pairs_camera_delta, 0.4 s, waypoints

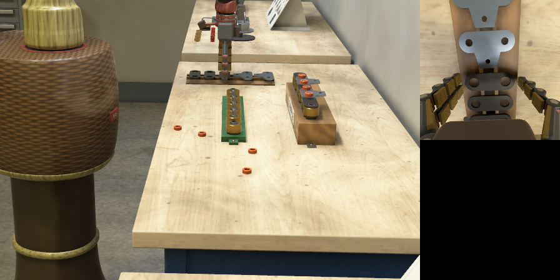R 50 -230 2398, -1 94 35, -2 35 -94, 113. Base. Camera 623, 1 -94 -34

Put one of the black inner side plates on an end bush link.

position x=-1 y=+0 z=+0 grip=-21 | base forward=+0 left=+0 turn_left=+0.0
